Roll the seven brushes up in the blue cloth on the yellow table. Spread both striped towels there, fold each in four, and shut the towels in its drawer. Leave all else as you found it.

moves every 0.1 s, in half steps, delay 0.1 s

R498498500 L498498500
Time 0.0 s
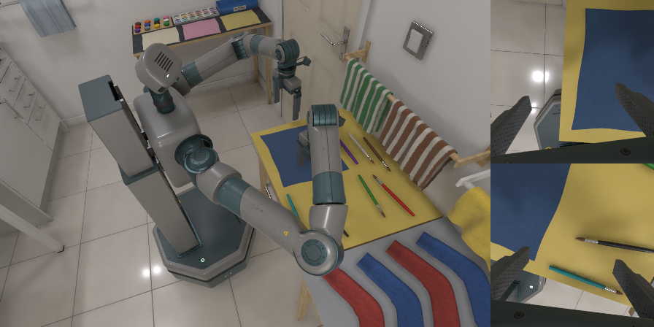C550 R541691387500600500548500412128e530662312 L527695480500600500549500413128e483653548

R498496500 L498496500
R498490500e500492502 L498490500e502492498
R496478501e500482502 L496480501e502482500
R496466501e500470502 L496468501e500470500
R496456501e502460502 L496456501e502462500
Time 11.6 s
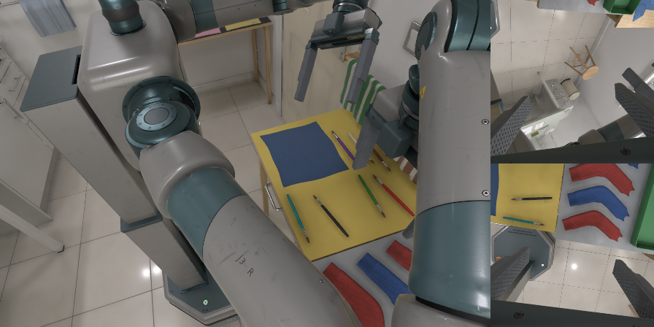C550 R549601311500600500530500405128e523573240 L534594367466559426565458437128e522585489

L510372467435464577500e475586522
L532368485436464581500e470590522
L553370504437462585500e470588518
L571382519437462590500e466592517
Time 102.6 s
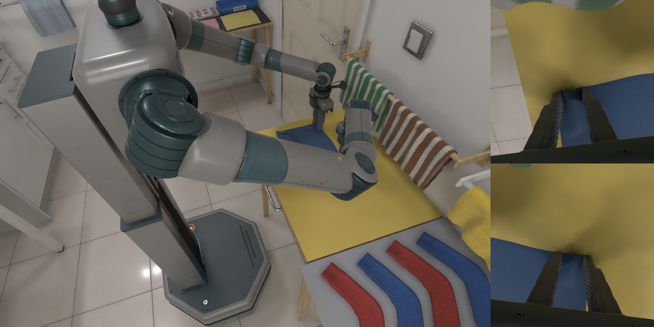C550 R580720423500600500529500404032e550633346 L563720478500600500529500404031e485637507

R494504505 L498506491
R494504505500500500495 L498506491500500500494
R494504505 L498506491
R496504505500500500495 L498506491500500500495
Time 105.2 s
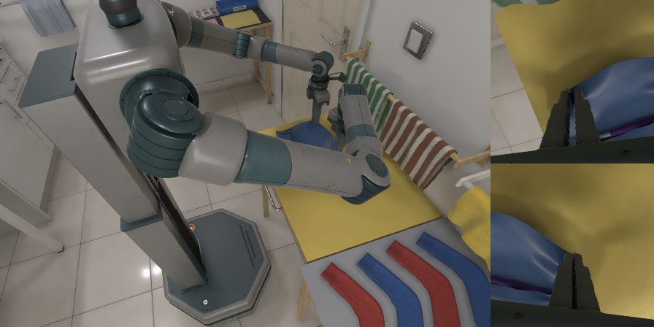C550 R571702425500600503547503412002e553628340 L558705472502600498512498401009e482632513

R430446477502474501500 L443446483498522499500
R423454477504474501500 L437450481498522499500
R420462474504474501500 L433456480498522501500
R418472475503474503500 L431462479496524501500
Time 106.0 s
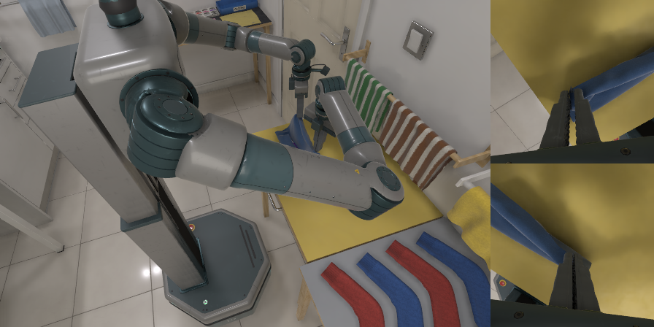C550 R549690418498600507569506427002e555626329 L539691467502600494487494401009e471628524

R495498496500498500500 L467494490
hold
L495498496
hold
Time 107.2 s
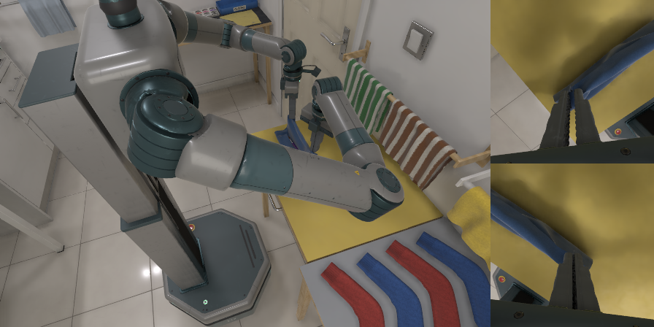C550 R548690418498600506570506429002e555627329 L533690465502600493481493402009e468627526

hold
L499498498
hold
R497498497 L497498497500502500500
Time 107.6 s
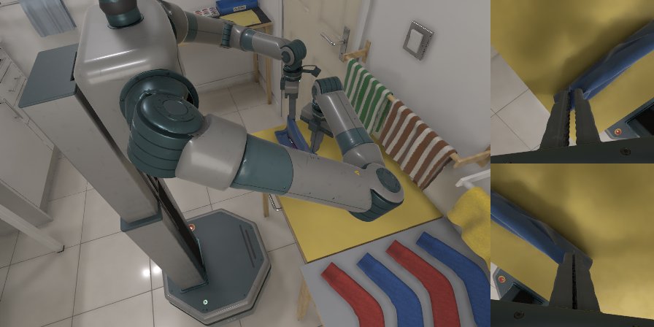C550 R548690418498600506570506429002e555627329 L533690465502600493481493402009e468627526

R487498494500494500500 L487498494500506500500
R478500491502488499500 L478500491501512498500
R464502487502482499500 L464502489501518498500
R455506484502476499500 L456506487499524498500
R447512482502472499500 L448510486499528498500
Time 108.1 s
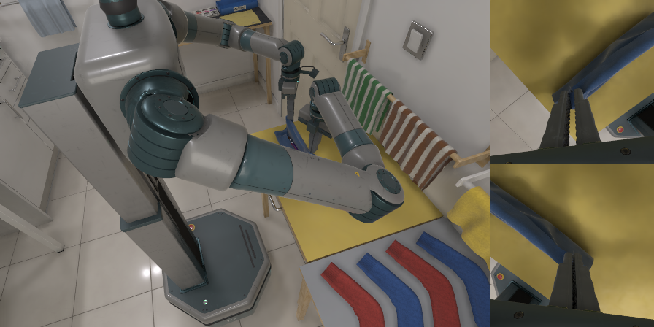C550 R545690417498600507573506432002e555627328 L530690464502600493476493403009e467627527

R443518481504468499500 L442516485499532496500
R439524480505464497500e493510481 L438522485499534496500
R438532477505462497500 L436530485497538495500
R439540475505460497500 L438538485497540495500
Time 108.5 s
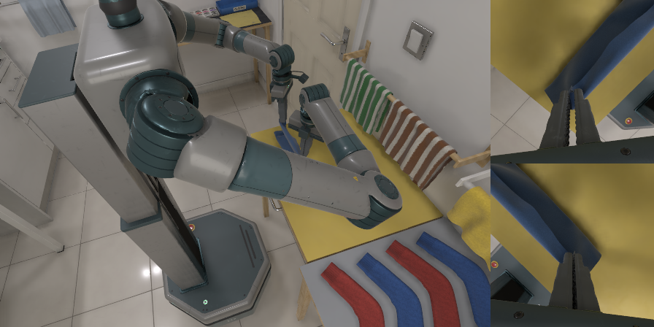C550 R537692414498600509583507445002e554629325 L522693462503600492460494408009e461627529

R441548474505460497500 L439546488497540495500
R449554476505460497500 L443552489499540496500
R454556478505460497500 L450556491499540496500
R462560482503462497500 L459558492499538496500
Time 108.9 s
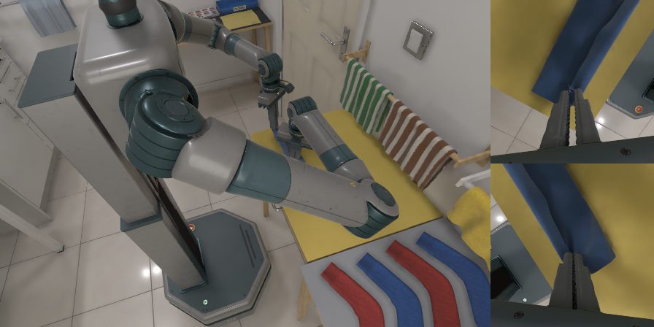C550 R527701410497599511594506467002e551633321 L512701460504599490439494421009e453629531

R469560484503464497500 L466560494497536495500
R478558489503466497500 L474558496497534497500
R484554491502470499500 L482554499499530498500
R490548493502474499500 L488546498499526498500
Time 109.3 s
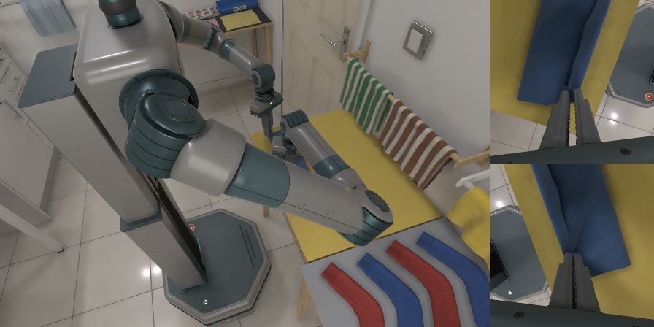C550 R523709409497599512598506484002e549635320 L507709459504599488427495432009e450631531

R493540494502478499500 L494540498501522498500
R497526497502484499500 L497526497
L499514498501508498500
R499504498
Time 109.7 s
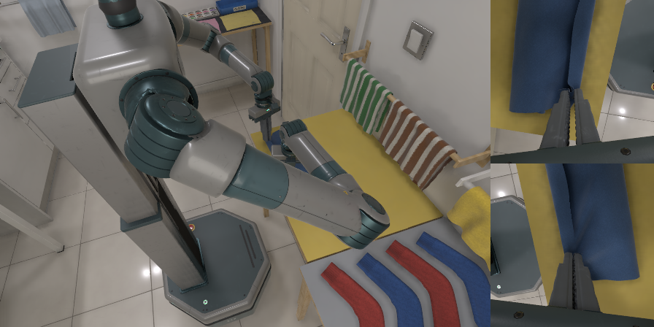C550 R522716408496599513600505496002e548637319 L506716459503599487418495442008e449632530

hold
hold
hold
hold
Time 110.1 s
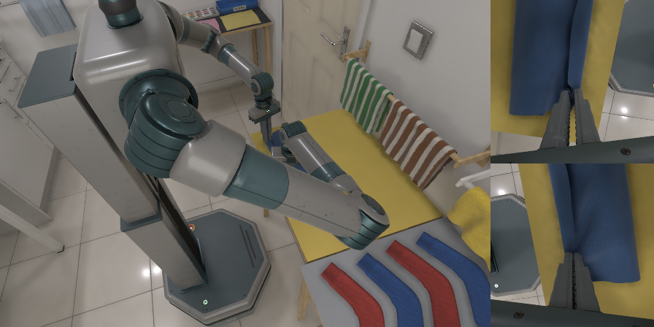C550 R522717408496599513600505498002e548637319 L506717459503599487418495444008e449632530

hold
hold
R499498498501494498500 L498496499501506498500
R499498498501486498500 L498496499501514498500
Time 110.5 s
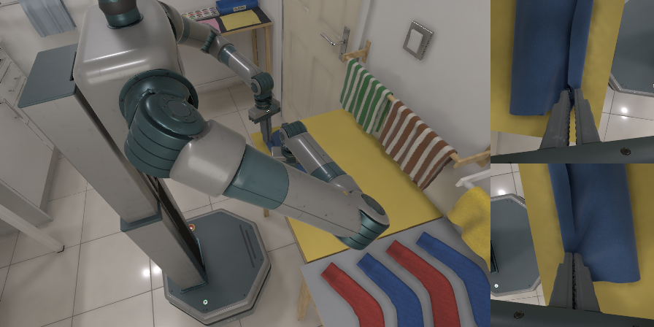C550 R522717408496599513600505498002e548637319 L506717459503599487418495444008e449632530

R497498495501478496500 L496496501501522496500
R497496495501472496500 L496496501501528496500
R496496493502466494500 L496496501502534494500
R498496493502462494500e517476505 L496494501502538494500
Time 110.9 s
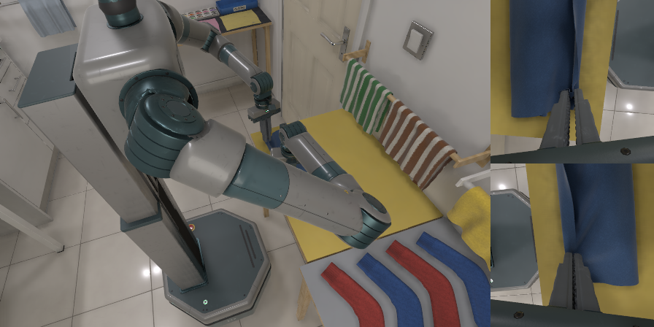C550 R521717408496599513600503507002e549636319 L505716459504599487413497451008e449631531

R496496493502460494500 L493494502502538494500
R496496493502460494500 L493496502502540494500
R496496493502462494500 L493496504502538494500
R497498491502464494500 L494496505502536494500
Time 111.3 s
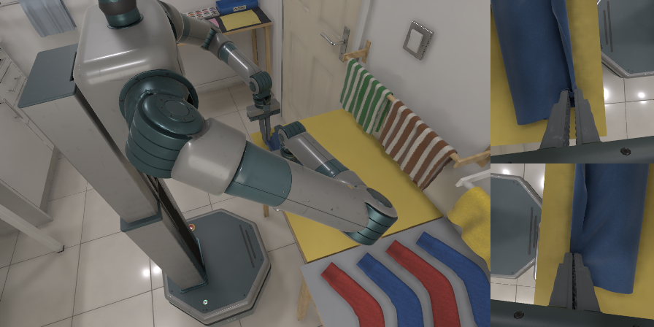C550 R521716407496599514596500528002e551633319 L504716459504599487405500470008e449630532

R498496491501470496500 L494496505501530496500
R498496491499474496500 L495496503501526496500
L496496499501516498495
hold
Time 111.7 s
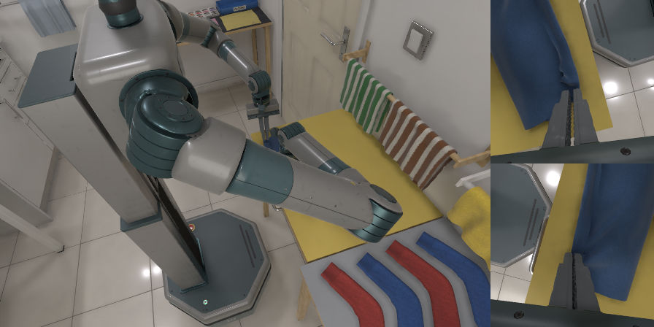C550 R521716406496599514590497544002e553630319 L504716460504599487401503488005e449628533

R501498498500502500500 L499498498500496500500
hold
R501500498
hold
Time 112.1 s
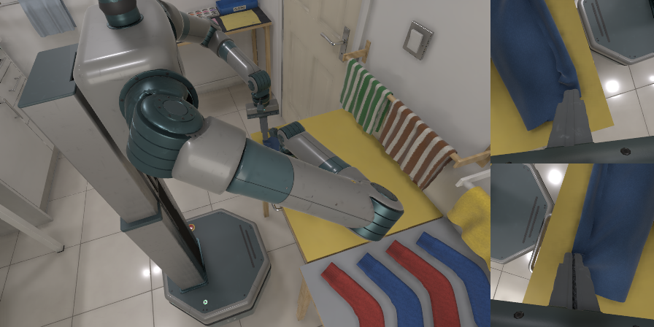C550 R521716406496599513589497546002e553630320 L504716460504599487401503489000e449627533

hold
hold
hold
R498498499500500500522
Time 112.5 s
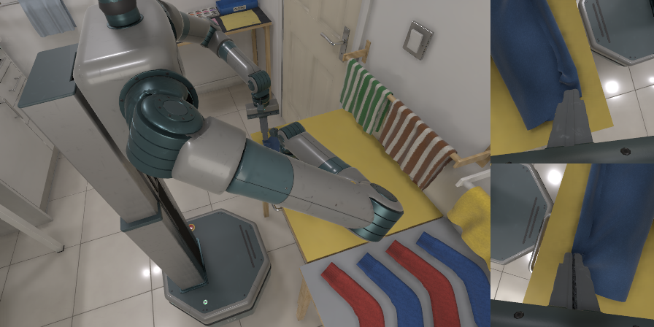C550 R521716406496599513589497545002e553630320 L504716460505599487401503488000e449628533

hold
hold
R499498498
hold
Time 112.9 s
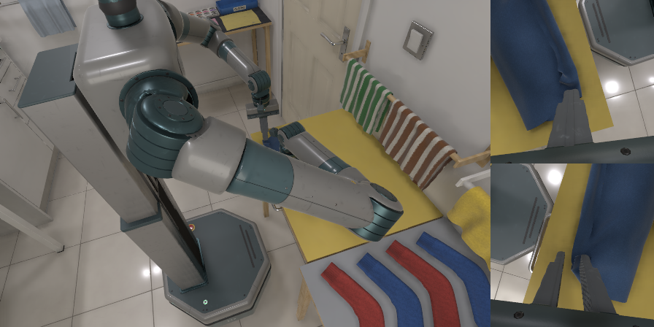C550 R521716406496599513589497545024e553630320 L504716460505599487401503488000e449628533

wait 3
R499496498500502500500 L500496500
R500488494500508500500 L500486500502500501500
R502478488498514499504 L502474499504498501500
R509470478496520501500 L507462492504496501500
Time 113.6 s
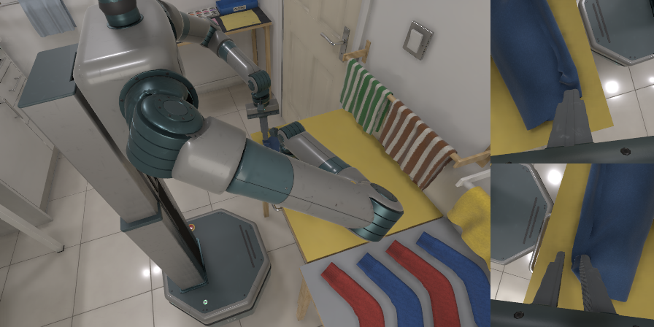C550 R521715406496599513590497544024e553630320 L504715460504599487401503488000e449627533

R517466470496526501500 L515456486506494502514
R528466462494532500500 L526458476506492502508
R538468457494536500500 L535460469507490504528
R545470453494538500500 L544468459507490504500
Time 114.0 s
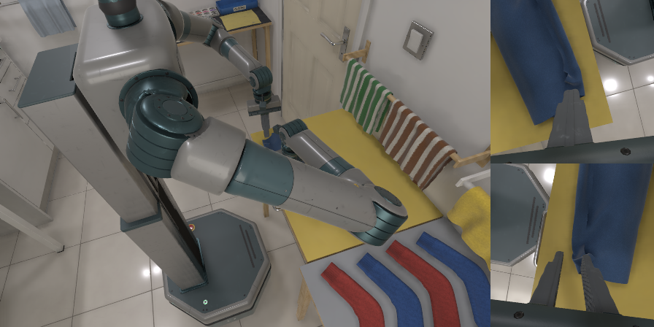C550 R523711402498599511594498533028e554628316 L506709459504599489401503486000e453627532

R549474448491540502500 L550474452507490504540
R551474449491540502500 L555480450510490503540
R552476447491542502504 L555484448510490503532
R550476450491540502500 L555488450510490503500
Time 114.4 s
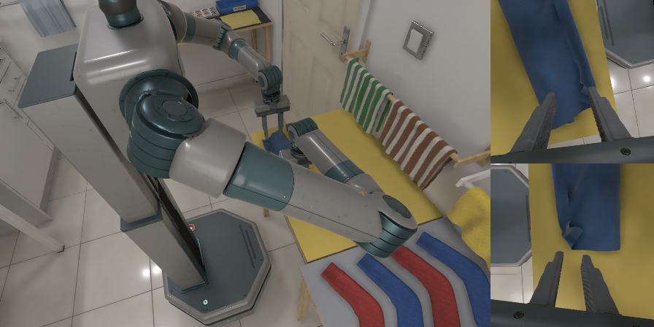C550 R532706394499600507600500510030e554625308 L514705452502600494402501480064e467630524

R548478452492540500500 L552488451508490502513
R544478457494536500500 L547488456506490502500
R541480460494532500500 L543486461506490502500
R536480465494528500500 L535486467506492502500
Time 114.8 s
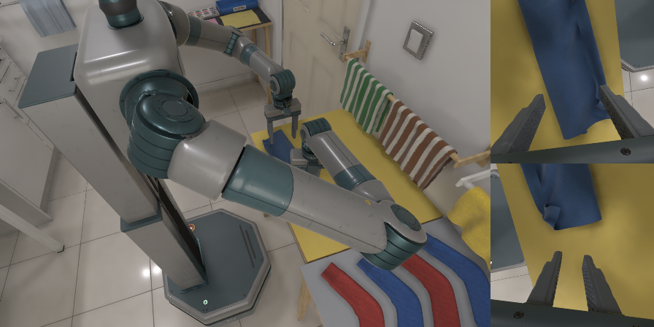C550 R539703387500600503600500491032e554622303 L522704445501600497403500475085e475632518

R528482471496522501503e503480482 L530486471
R516488482496516501500
R507492490498508499495 L509494490
hold
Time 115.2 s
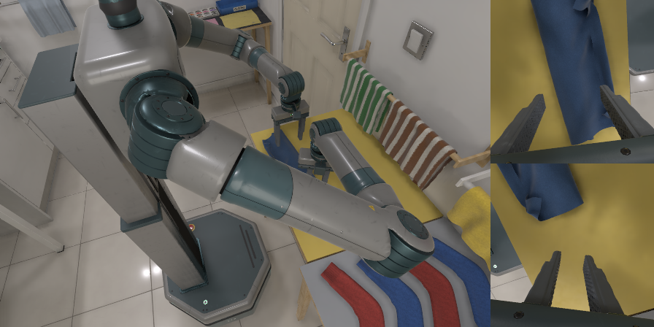C550 R544700382500600501597501477035e554619299 L527702440500600500404500472085e483633512

hold
hold
hold
hold
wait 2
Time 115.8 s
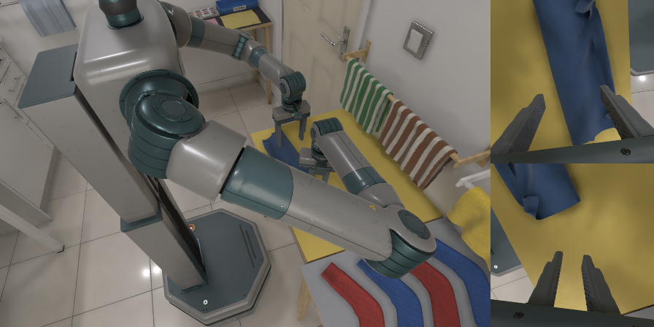C550 R544700382500600500597500477030e554619299 L528702440500600500404500472085e483633512

L498498501
R498500501 L497498503
hold
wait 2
L498500499500498500503
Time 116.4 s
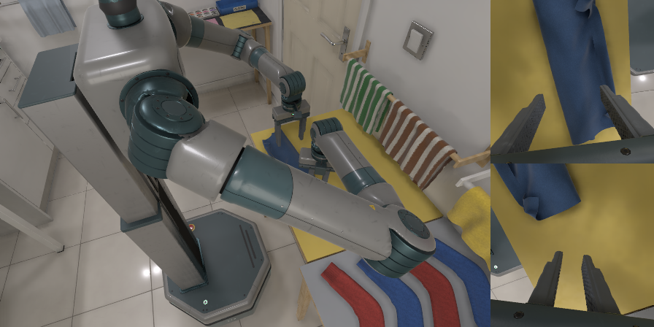C550 R544700382500600500597500477030e554619299 L528701440500600500404500472085e482633512

L499506498
L501514498502498499491
L501524498502498499500
L501532498501496496490
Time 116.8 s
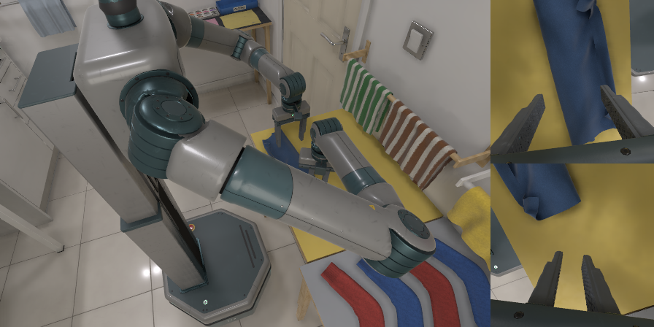C550 R544701382500600500597500477030e554619299 L528703440500600500404500471078e482633512

L501538496501496496500
L501542496501496496500
L503544497501496496500
L503544497501494496500
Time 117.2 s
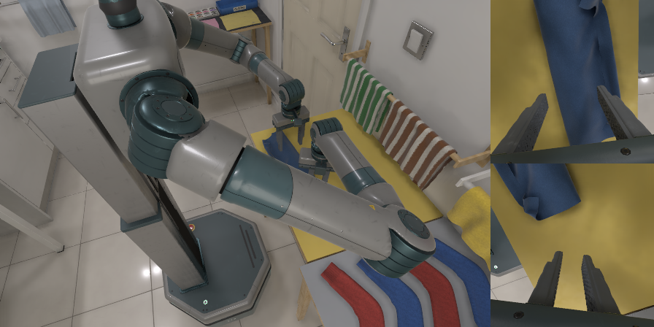C550 R544700382500600500597500477030e554619299 L528709440502600501405502469076e481636511

L503542497501494496500
L501538496501496496500
L501534496501496496500
L501528496501498496500
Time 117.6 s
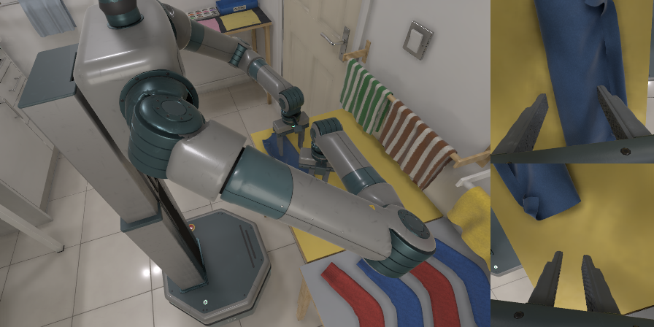C550 R544701382500600500597500477030e554619299 L529716439503600502406504466076e480640508

L501518498
hold
hold
hold
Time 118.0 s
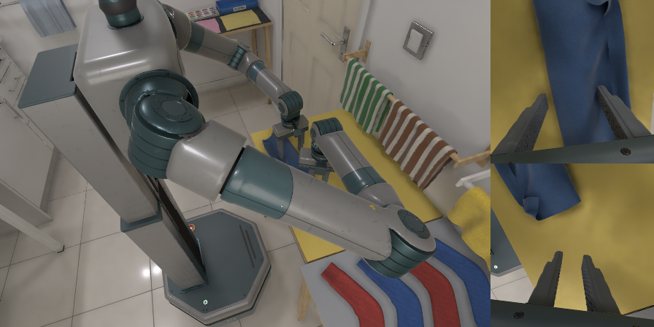C550 R544701382500600500597500477030e554619299 L529719439504600502406505466076e479641508

hold
L498498499500498500497
hold
hold
L500500500500500500497
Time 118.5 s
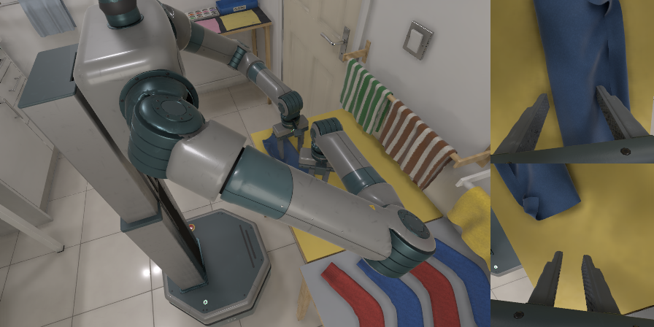C550 R544701382500600500597500477030e554619299 L529719439504600502406505465073e479641508

hold
L500500500500500500497
hold
L498498499501500498497
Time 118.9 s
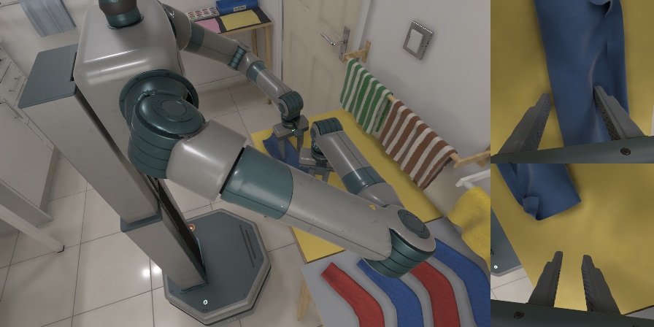C550 R544701382500600500597500477030e554619299 L529719439504600502406505465067e479641507

hold
L498498499500500500497
L500498500500500500500
L500498500500500500497
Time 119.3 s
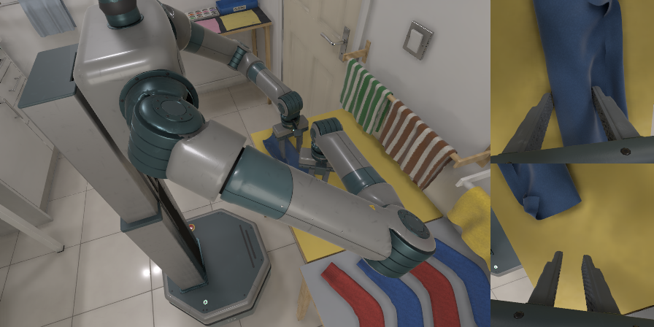C550 R544700382500600500597500477030e554619299 L529719439505600502406505465061e479641507

hold
hold
L498498499500500500497
hold
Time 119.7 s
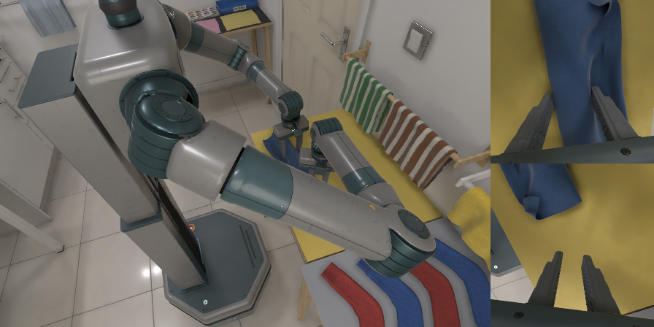C550 R544701382500600500597500477030e554619299 L530719439505600502406505465056e479641507

L498500501500500500497
hold
hold
hold
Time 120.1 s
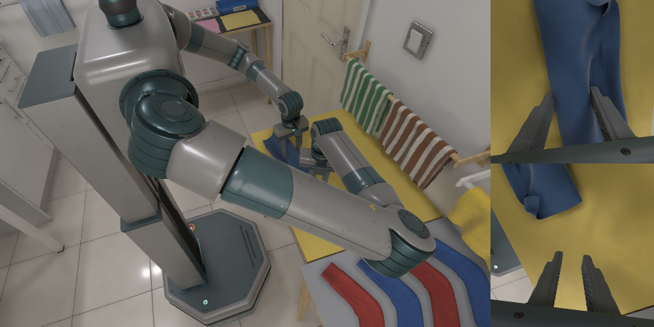C550 R544701382500600500597500477030e554619299 L529719439504600502406505465055e479641507

L500500500
hold
hold
hold
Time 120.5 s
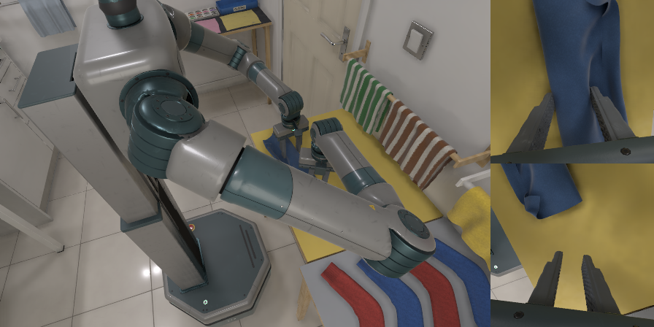C550 R544700382500600500597500477030e554619299 L530719439504600502406505465055e479641507

hold
hold
hold
hold
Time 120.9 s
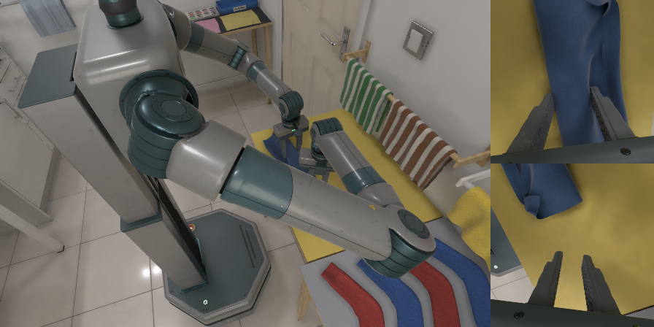C550 R544701382500600500597500477030e554619299 L530719439504600502406505465055e479641507

hold
hold
hold
hold
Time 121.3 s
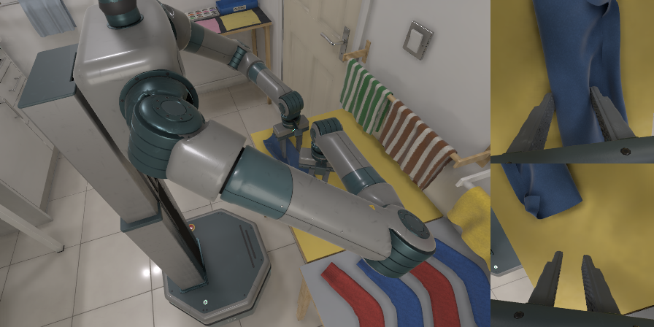C550 R544701382500600500597500477030e554619299 L530719439504600502406505465055e479641507

hold
hold
hold
hold
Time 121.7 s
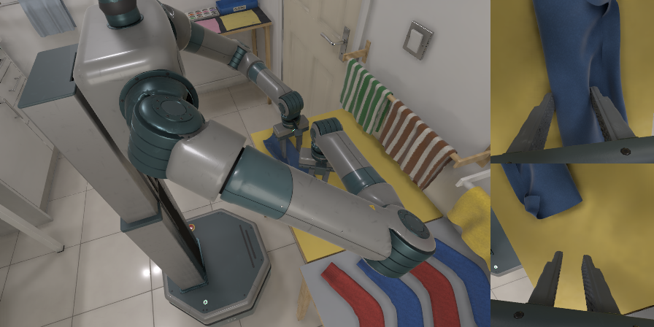C550 R544701382500600500597500477030e554619299 L530719439504600502406505465055e479641507

hold
hold
hold
hold
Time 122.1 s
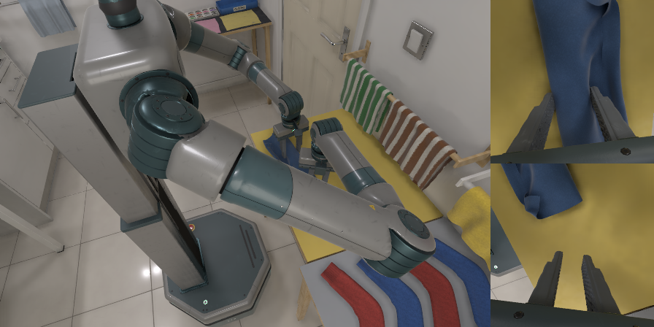C550 R544700382500600500597500477030e554619299 L530719439504600502406505465055e479641507

hold
hold
hold
hold
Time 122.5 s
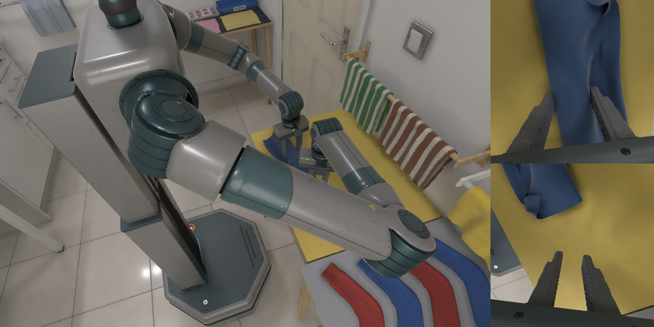C550 R544700382500600500597500477030e554619299 L530719439504600502406505465055e479641507

hold
hold
hold
hold
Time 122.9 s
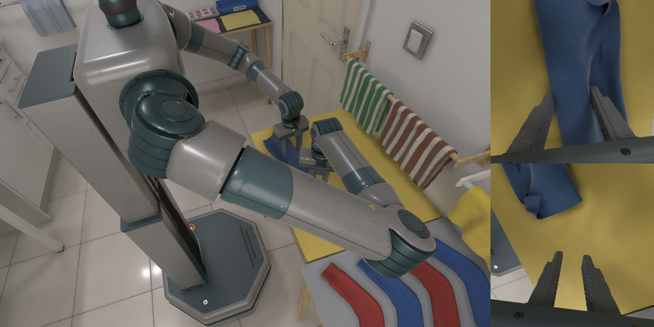C550 R544700382500600500597500477030e554619299 L530719439504600502406505465055e479641507

hold
hold
hold
hold
